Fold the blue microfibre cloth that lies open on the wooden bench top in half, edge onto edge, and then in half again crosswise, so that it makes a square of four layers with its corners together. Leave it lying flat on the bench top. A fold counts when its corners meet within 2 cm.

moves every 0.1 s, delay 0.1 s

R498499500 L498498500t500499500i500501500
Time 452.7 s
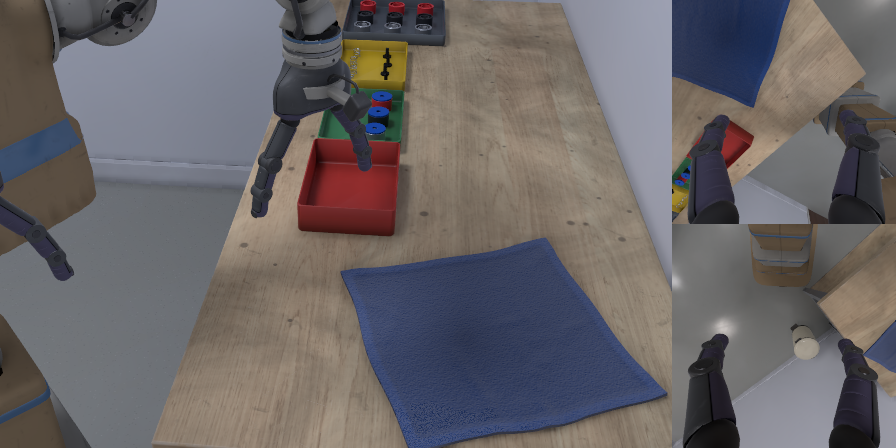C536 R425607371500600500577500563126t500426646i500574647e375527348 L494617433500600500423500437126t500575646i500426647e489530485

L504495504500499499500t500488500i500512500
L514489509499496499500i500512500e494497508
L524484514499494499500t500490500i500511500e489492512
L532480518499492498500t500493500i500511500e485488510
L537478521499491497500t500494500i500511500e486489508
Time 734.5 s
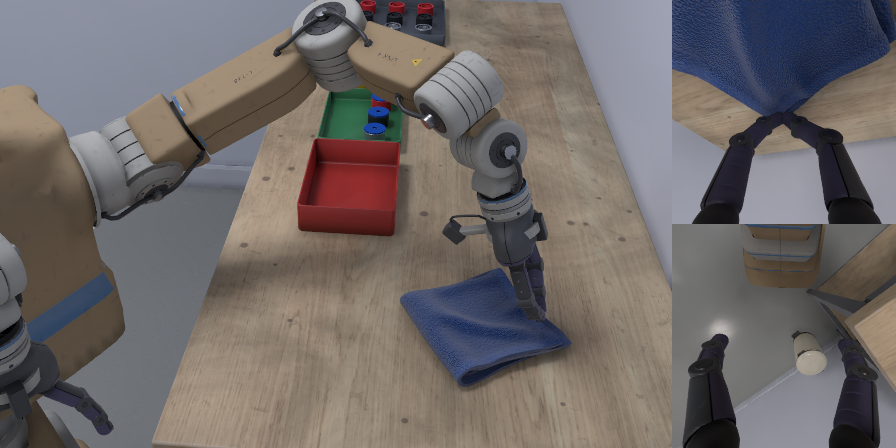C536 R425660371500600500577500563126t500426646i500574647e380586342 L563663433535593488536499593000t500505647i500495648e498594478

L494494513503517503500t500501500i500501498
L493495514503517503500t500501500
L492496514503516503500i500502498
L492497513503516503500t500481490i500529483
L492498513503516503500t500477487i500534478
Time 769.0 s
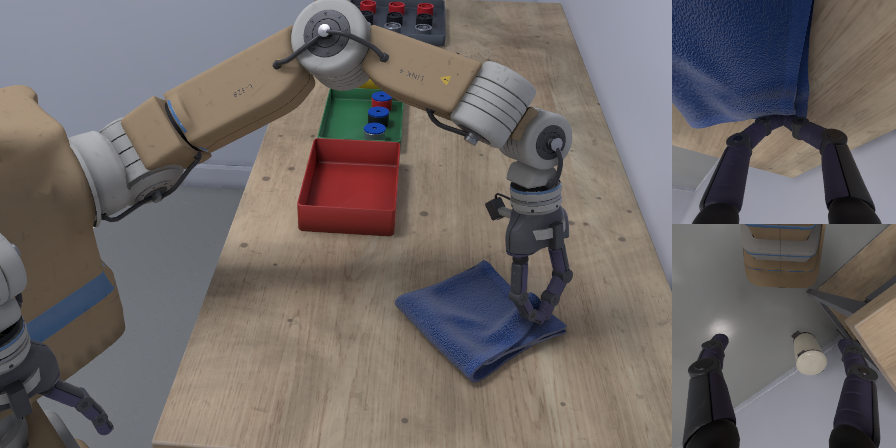C536 R425660371500600500577500563126t500426646i500574647e380586342 L565667434514597478584500555000t500505644i500495645e499590468

L500494497
L500492497
L498490500
L497491504
L495493505
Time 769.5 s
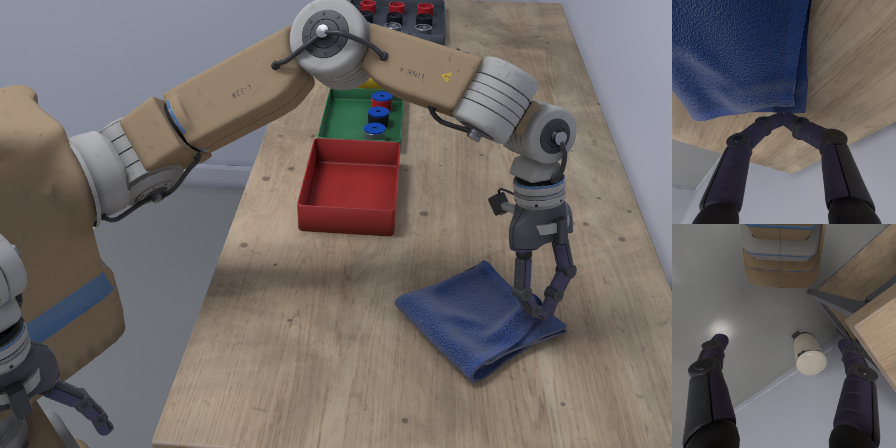C536 R425660371500600500577500563126t500426646i500574647e380586342 L566664434514597478583500555000t500505644i500495645e498590467

L494496506
L494499507
L494500508t500477486i500535475
L494501508t500483491i500527483
L493501508500501500500t500475483i500538470
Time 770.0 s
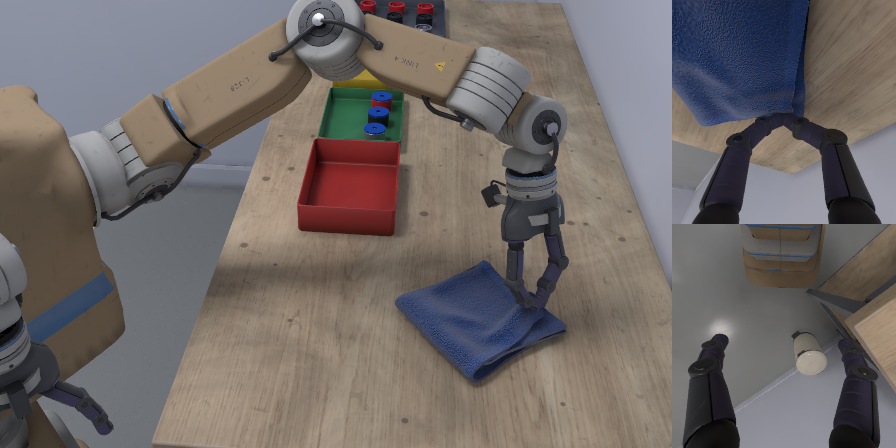C536 R425660372500600500577500563126t500426646i500574647e380586342 L564664437514597478583500555000t500505644i500495645e497588470

L494502508t500472481i500540467
L494503507
L494504506i500540468
L495503505i500541468
L496502504
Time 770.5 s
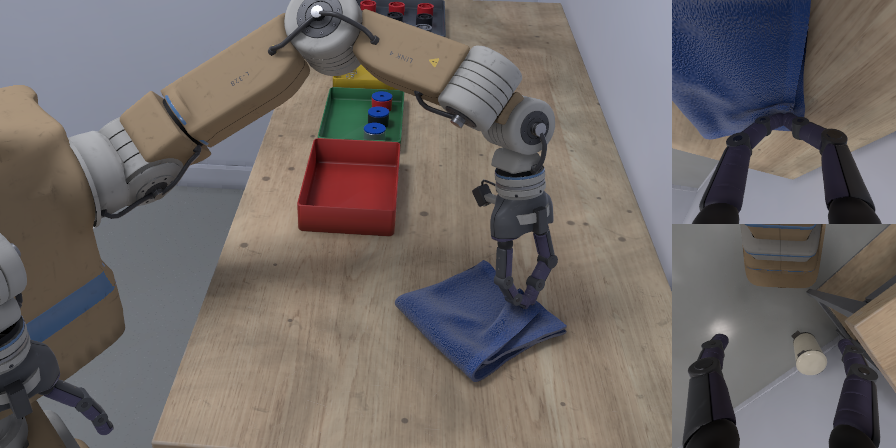C536 R425660372500600500577500563126t500426646i500574647e380586342 L561666441514597478584500554000t500505644i500496645e496589475

L497501503
hold
hold
hold
L499498498
L500498497
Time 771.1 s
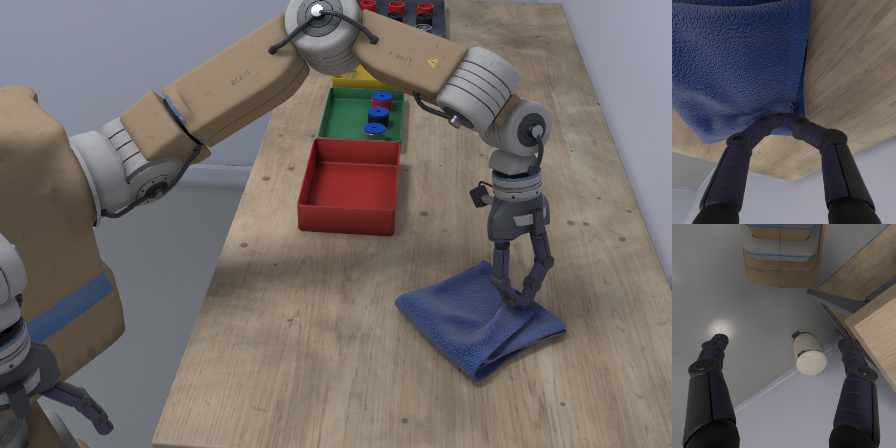C536 R425660371500600500577500563126t500426646i500574647e380586342 L561667442514597478584500554000t500505644i500496645e496589477

L500499497500499499500
L500499497
L500498496
L500498496500500500500
L501499496
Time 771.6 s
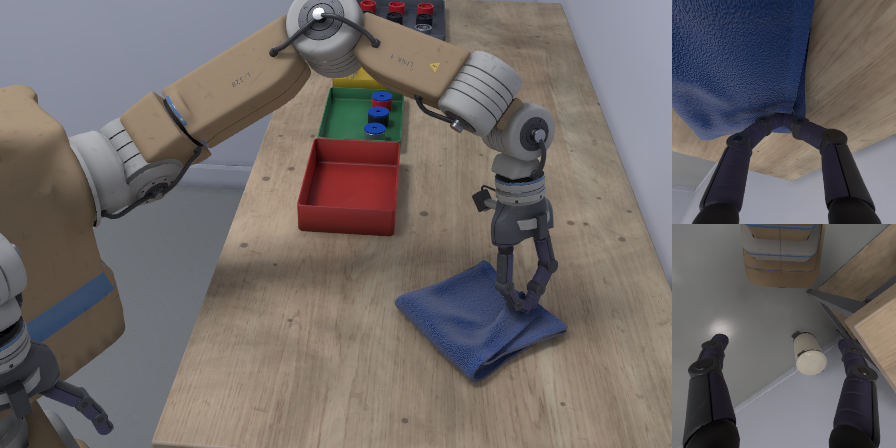C536 R425660372500600500577500563126t500426646i500574647e380586342 L562667439515596478583499555000t500505644i500496645e497589475

L501499496
L500498496
L500498497
L500498497
L500499498
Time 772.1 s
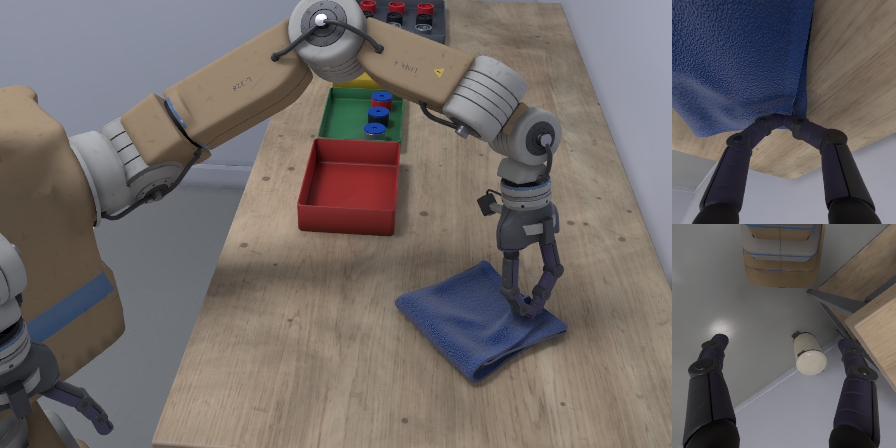C536 R425660371500600500577500563126t500426646i500574647e380586342 L563668437515597478583500555000t500505644i500496645e497590472

hold
hold
L498497500
hold
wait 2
L499498499
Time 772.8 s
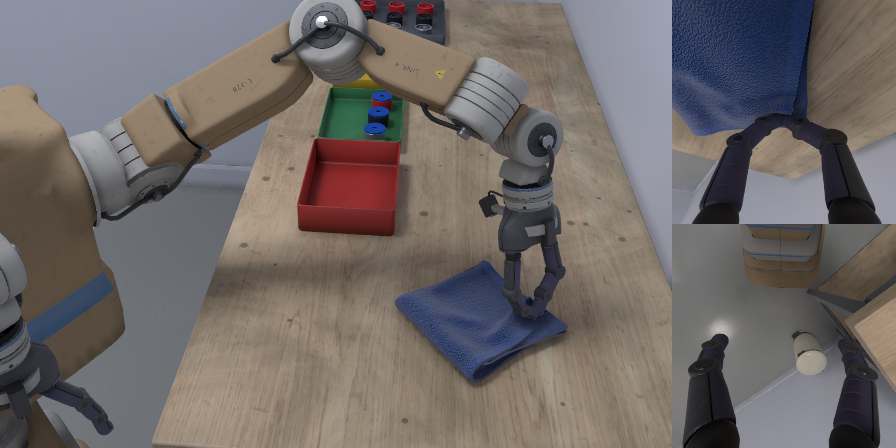C536 R425660371500600500577500563126t500426646i500574647e380586342 L564668437515597478583500555000t500505644i500496645e498590472

L500499498
L500499497
L500498496t500472482
L500498496
L500499497500500501500
